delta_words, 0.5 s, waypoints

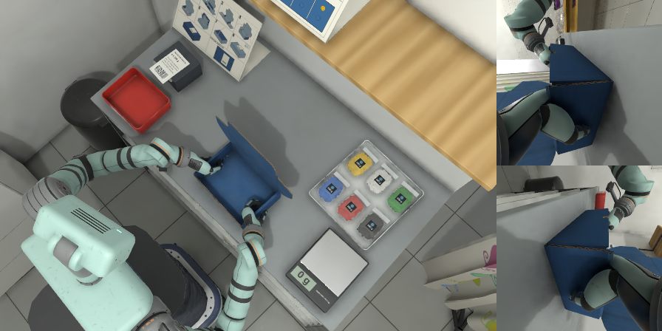R -6 1480 351, 53 71 46, -59 -8 80, 7, tips 9 29 103, 18 49 103, 4 50 105. L -151 1481 508, 51 72 48, -74 8 67, 3, tips 10 -29 104, 14 -44 103, 3 -46 105. Base. Camera 1511, -3 95 32, 100 3 0

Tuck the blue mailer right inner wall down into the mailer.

R right 1 down 15 tipaway 1 ccw 1 close 7t506527487i499488495m500490495 L down 16 away 2 tipaway 1 cw 1 tipright 2 close 3t507471486i502512494m501511495 B500500500
